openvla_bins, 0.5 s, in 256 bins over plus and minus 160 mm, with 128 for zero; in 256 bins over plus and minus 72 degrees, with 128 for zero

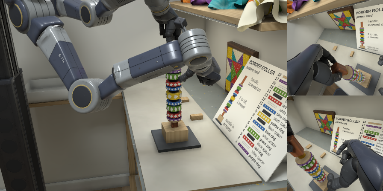R 152 -53 894, -29 45 85, 89 -21 41, 38, tips 15 10 114, 15 83 115, 6 43 74, -10 40 66, -22 39 59. L 96 -157 949, 6 93 35, -47 34 -82, 12, tips 15 -27 125, 15 -63 126, 7 -44 74, -10 -40 66, -22 -39 59. Base. Camera 544, -5 -93 -35

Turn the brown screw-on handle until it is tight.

128 128 128 128 128 128 100 128 128 128 128 128 128 128 128 128 128 128 128 128 128 128 128 128 128 129 144 134 0 129 119 124 130 137 124 128 128 125 128 128 124 129 128 125 128 128 128
